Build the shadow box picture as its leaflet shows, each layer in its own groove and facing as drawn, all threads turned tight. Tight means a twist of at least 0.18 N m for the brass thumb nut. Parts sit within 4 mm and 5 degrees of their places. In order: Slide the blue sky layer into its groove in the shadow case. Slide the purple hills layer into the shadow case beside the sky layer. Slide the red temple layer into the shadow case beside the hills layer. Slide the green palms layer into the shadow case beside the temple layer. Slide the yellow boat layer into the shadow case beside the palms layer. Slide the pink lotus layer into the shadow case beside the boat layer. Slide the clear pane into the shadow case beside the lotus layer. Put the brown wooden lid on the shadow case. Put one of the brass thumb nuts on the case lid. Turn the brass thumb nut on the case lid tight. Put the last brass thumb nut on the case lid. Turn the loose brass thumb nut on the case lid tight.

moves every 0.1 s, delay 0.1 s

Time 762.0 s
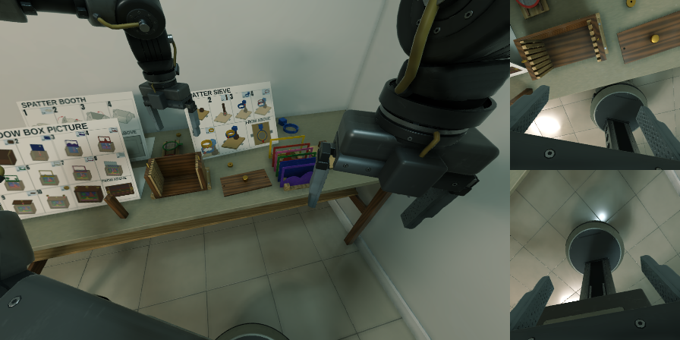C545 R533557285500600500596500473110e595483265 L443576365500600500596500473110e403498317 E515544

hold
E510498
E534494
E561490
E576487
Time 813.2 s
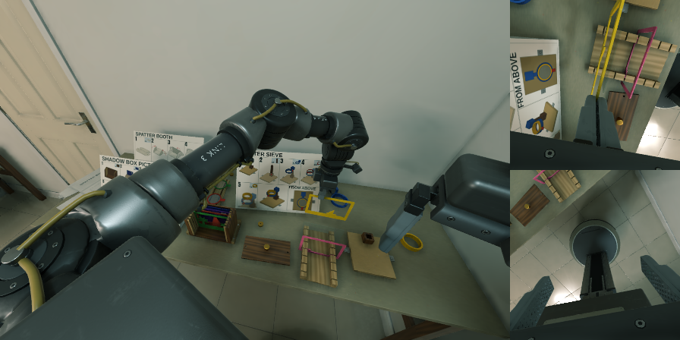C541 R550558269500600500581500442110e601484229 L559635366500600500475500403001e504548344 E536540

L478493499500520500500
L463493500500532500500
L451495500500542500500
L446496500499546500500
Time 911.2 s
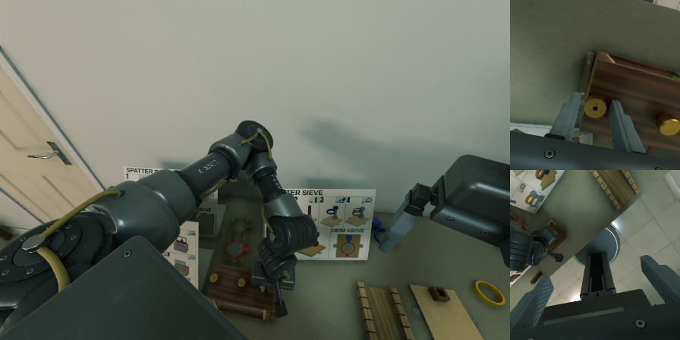C541 R550559269500600500581500442110e602484230 L510664299500600500400500504035e494569351 E536540

L500500500500446500500
L500499500500446500500
L499500500500446500500
L499500500500453500464
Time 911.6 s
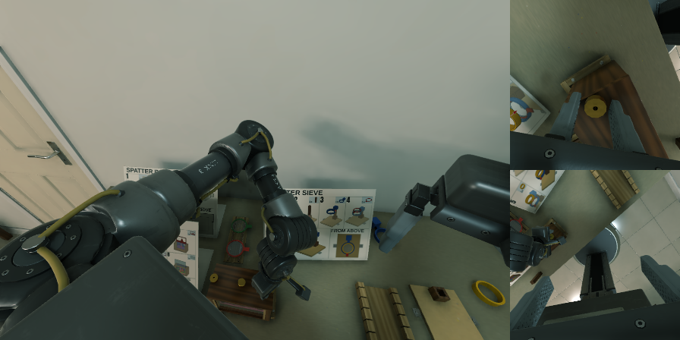C541 R550558269500600500581500442110e602484230 L510664299500600500428500430035e494569351 E536540

L500500500500490500500e501499499
L500500499500531500500
L500500499500551500500
L500500500500554500500e500498501
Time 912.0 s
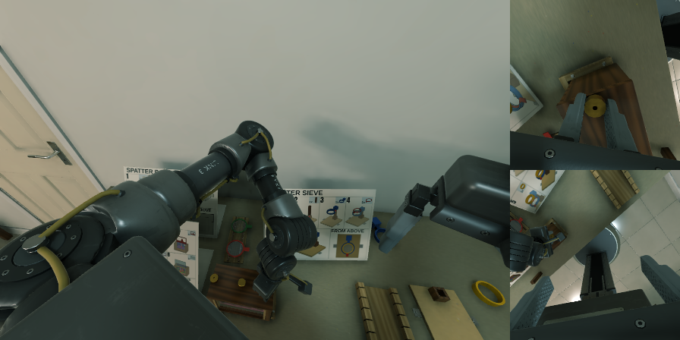C541 R551559269500600500581500442110e602484229 L510664299500600500433500426024e494569351 E536540

L500500500500554500500
L500500500500555500500
L500500500500555500500
L500500500500554500500e501498500
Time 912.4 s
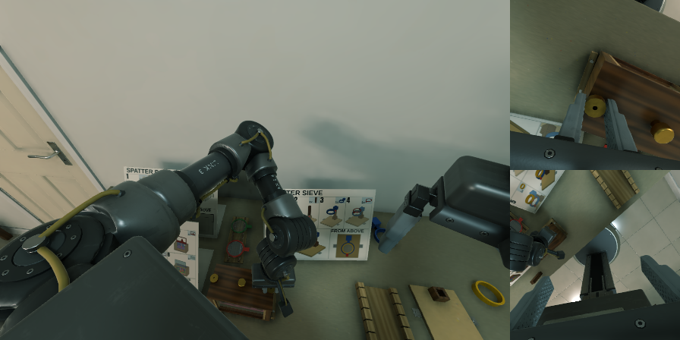C541 R550559269500600500581500442110e602484230 L510664299500600500400500508024e494569351 E536540

L500500500500554500500
L500500500500554500500
L500500500500554500500
L500500500500554500500e501500499
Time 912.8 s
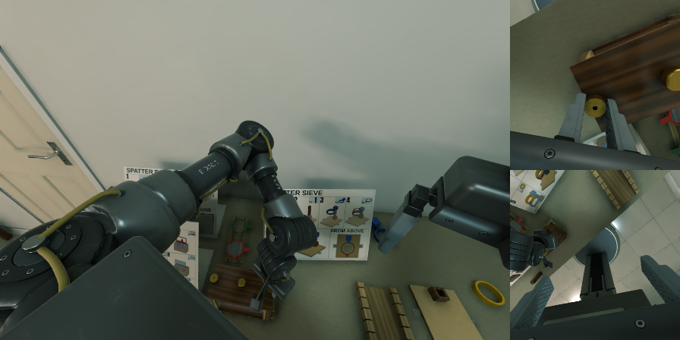C541 R550559269500600500581500442110e602484230 L510664299500600500437500578024e494569351 E536540

L499500500500554500500
L499500500500554500500
L499500500500555500500e501498499
L499500500500554500500
